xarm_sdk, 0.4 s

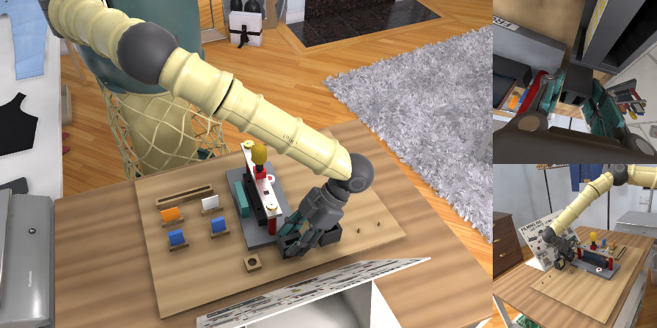R 855 -28 66, -13 -56 -82, 97 -24 1, 44. Base. Camera 1249 -379 894, -59 35 -73, 55 83 -4
arm.set_servo_cartesian([854.7, -28.5, 65.9, 179.5, 35.1, 75.5])
arm.set_gripper_position(335)
base.move(0.0, 0.0, 0.0)

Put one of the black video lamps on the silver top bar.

arm.set_servo_cartesian([854.3, -28.3, 70.7, 179.5, 35.1, 75.2])
arm.set_gripper_position(3)
base.move(-0.1, 0.0, 0.0)
